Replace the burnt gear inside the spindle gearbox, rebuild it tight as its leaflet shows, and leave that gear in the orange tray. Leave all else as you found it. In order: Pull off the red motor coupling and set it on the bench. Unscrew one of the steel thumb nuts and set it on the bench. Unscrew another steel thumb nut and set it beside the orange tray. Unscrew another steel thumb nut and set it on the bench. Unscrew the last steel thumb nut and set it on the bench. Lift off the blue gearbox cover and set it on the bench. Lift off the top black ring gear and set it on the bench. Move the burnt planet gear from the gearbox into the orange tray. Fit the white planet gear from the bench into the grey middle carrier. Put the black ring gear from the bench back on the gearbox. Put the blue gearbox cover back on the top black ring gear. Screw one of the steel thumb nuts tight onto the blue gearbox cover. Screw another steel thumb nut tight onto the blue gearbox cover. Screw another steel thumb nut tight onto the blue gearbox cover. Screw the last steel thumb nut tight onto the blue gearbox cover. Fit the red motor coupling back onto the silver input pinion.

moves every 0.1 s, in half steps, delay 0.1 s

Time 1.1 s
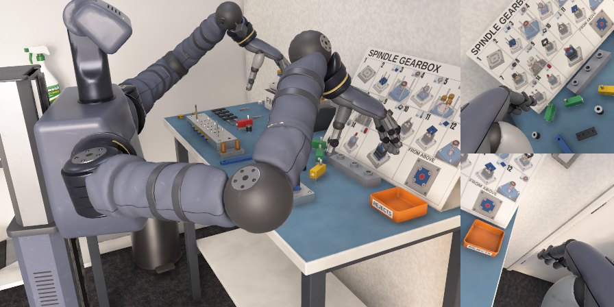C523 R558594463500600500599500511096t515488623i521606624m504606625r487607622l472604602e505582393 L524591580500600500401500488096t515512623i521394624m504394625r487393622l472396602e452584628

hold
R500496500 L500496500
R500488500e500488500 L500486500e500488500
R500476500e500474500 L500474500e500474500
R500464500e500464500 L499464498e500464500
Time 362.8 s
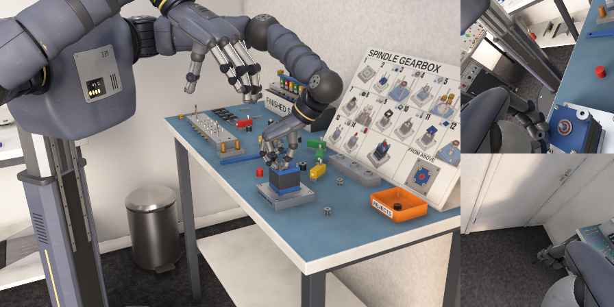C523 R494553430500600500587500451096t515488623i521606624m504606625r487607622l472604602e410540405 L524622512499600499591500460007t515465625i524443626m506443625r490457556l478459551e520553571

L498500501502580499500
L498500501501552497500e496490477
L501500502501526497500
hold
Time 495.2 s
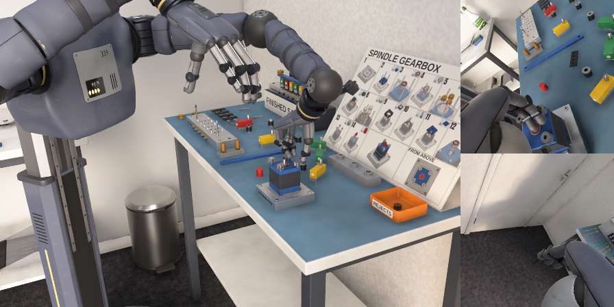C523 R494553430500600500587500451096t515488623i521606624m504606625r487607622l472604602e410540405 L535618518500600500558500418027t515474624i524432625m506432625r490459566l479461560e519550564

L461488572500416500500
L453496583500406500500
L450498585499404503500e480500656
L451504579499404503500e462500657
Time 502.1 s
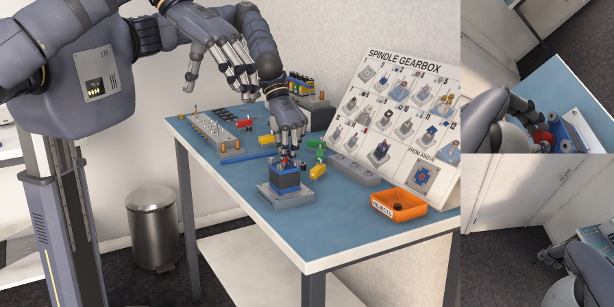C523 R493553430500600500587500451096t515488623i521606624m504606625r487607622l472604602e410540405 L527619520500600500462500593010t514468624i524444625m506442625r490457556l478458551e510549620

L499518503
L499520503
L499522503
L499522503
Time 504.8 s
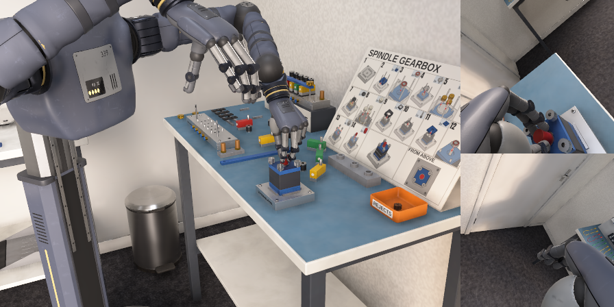C523 R494553430500600500587500451096t515488623i521606624m504606625r487607622l472604602e410540405 L527620520500600500462500593010t514467623i524444625m507441626r490457556l478458551e510549619

Lt500501500i500499500m500499500
Lt500502500i500497500m500497500
Lt500503500i500496500m500496500
Lt500507500i500489500m500490500r500501502l500501501
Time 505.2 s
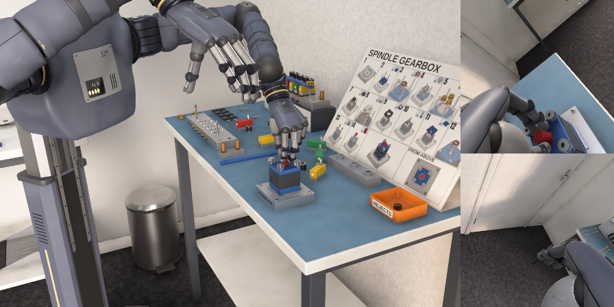C523 R494553430500600500587500451096t515488623i521606624m504606625r487607622l472604602e410540405 L527620520500600500462500593014t514470624i524442625m507440626r490457556l478458551e510549619

Lt500515500i500482500m500484499r500502506l501503503
Lt501519500i500478500m500480499r500501505l501502505
Lt501513501r500501503
Lt500506500r500500502l500500502
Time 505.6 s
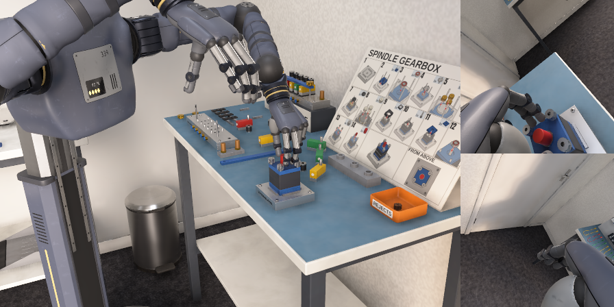C523 R494553430500600500587500451096t515488623i521606624m504606625r487607622l472604602e410540405 L527621520500600501462499593046t515484624i524423626m507423625r490459560l479461554e510549619

Lr500500502l500499503
Lr500500502
Lt500501500r500500502l500500502
Lr500500502l500500501
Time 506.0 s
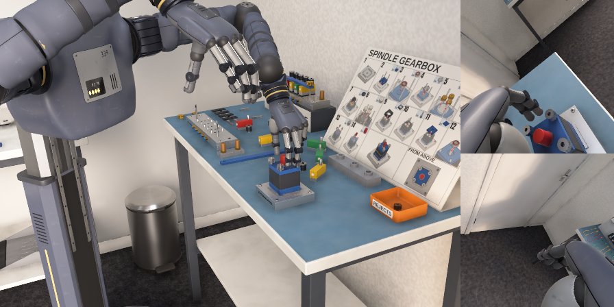C523 R494553430500600500587500451096t515488623i521606624m504606625r487607622l472604602e410540405 L527621520500600500462500593059t515490624i524416625m507416625r490459563l478460558e510549619

L500498500r500500502
L500496500r500500502l501500501
L500486500
L500472500
L491456505
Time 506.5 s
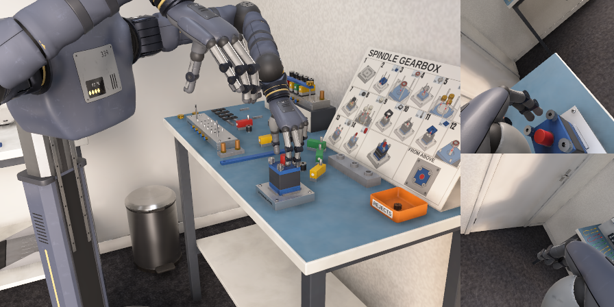C523 R494553430500600500587500451096t515488623i521606624m504606625r487607622l472604602e410540405 L527619520500600500462500593060t515491624i524416625m507416625r490459566l479461559e510549620

L477442516
L467430524e477474532
L462420527
L465426523
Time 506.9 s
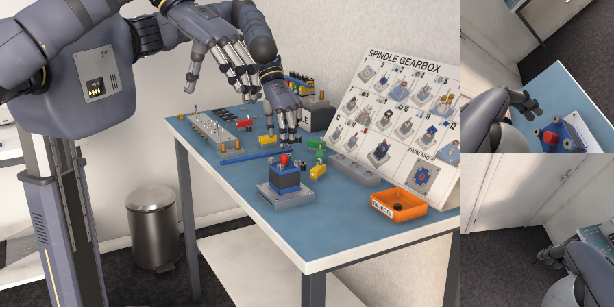C523 R494553430500600500587500451096t515488623i521606624m504606625r487607622l472604602e410540405 L523607523500600500462500592060t515491624i524416625m507415625r490459566l479461559e507545625

L472446516
L483470510
L493488504
hold
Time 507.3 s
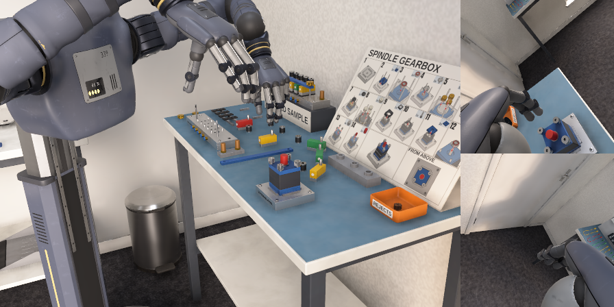C523 R494553430500600500587500451096t515488623i521606624m504606625r487607622l472604602e410540405 L517595527500600500462500592060t515491624i524416625m507415625r490459566l479461559e502542630

hold
hold
hold
hold
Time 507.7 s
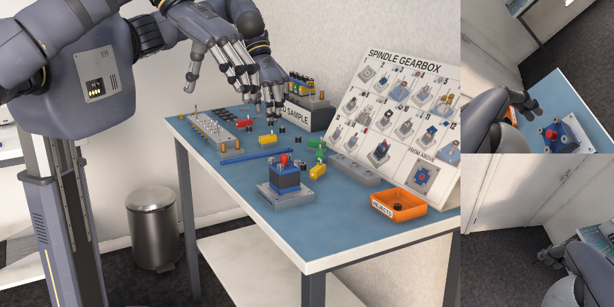C523 R494553430500600500587500451096t515488623i521606624m504606625r487607622l472604602e410540405 L517594527500600500462500593060t515491624i524416625m507415625r490459566l479461559e502542630

hold
hold
hold
hold
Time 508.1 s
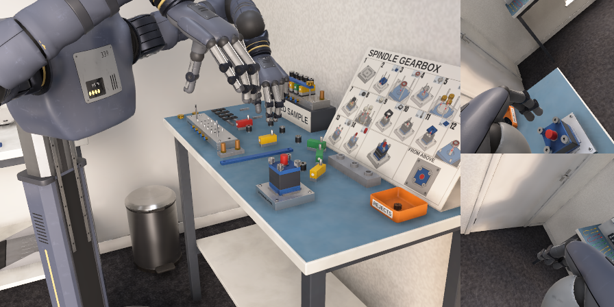C523 R494553430500600500587500451096t515488623i521606624m504606625r487607622l472604602e410540405 L517594527500600500462500593060t515491624i524416625m507415625r490459566l479461559e502542630

done
